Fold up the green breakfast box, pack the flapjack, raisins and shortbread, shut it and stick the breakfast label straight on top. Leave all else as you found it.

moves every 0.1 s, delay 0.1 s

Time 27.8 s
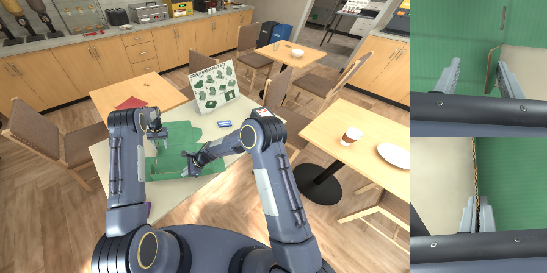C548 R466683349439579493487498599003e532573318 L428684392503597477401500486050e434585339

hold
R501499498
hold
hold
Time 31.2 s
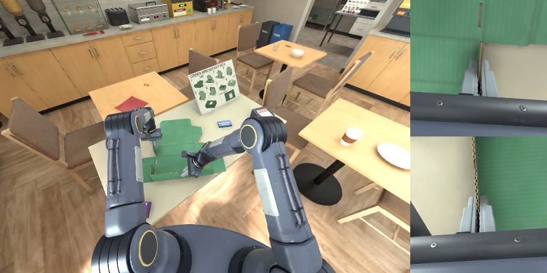C549 R466683348439579493486498599003e532573318 L421686390503598478401500486003e431585338

L502493489519500502500
L503494488519500502500
L503495486518500502500
L504497484516500502500
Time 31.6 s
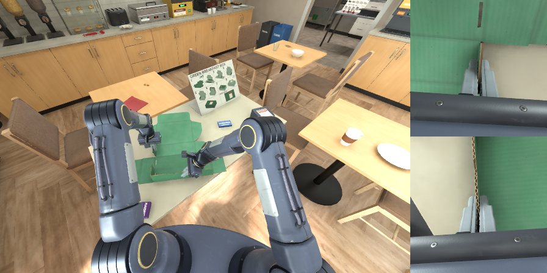C548 R466683348440579492485499599003e532573318 L421683387499600505401500486003e430568330

L504499483515501501500
L505502483515501501500
L506504482514501501500
R499499504 L506505481512501501500
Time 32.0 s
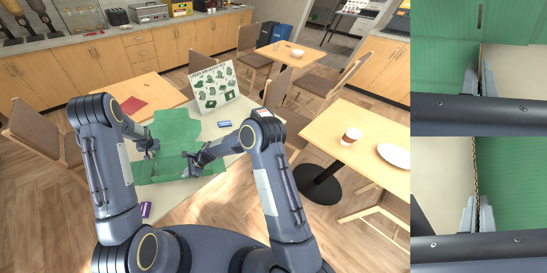C548 R466683347440579490484500599003e532573318 L421682382495595530401499485003e431560323

L506507481510502501506
L506510482508502501500
L506512483505502500500
L505513485504502500500
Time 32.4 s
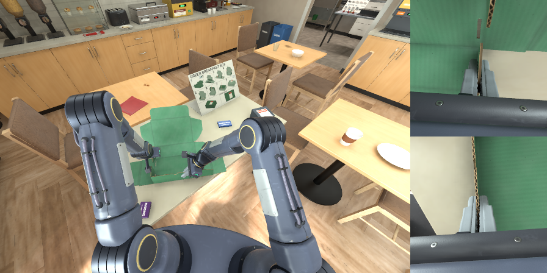C548 R466683347440579490484500599003e532573319 L422683377492588548401500485003e432558323

L505513488502501500500
L504512490500501500500
L504512493
L503513496498502499500
